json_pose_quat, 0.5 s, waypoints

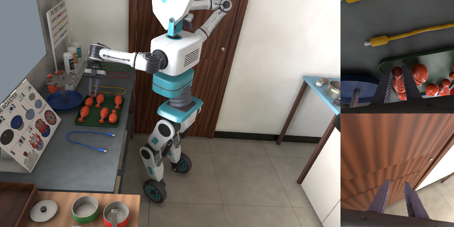R 219 -446 1199, 5 -70 -71, -100 -6 0, 36. L 453 322 851, -32 53 -79, -85 -52 0, 25. Base. Camera -715 1309 1793, 41 -71 -58, -83 -55 10
{"right": {"position": [0.219, -0.446, 1.199], "rotation": [0.260, 0.672, -0.634, 0.280], "gripper": 0.036}, "left": {"position": [0.453, 0.322, 0.851], "rotation": [0.160, -0.824, 0.463, 0.285], "gripper": 0.025}, "base": [0.000, 0.000, 0.000]}

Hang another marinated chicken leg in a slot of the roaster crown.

{"left": {"position": [0.443, 0.338, 0.902], "rotation": [0.028, -0.871, 0.488, 0.049], "gripper": 0.022}}
